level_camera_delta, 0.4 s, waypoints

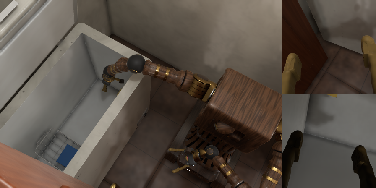R -224 1684 762, -14 99 7, -48 -1 -88, 83. L 159 1545 249, -90 42 -13, -14 0 99, 100. Camera 2186, -1 93 38, 100 1 0

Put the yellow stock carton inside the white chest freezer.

R471388492507497513506 L500500500
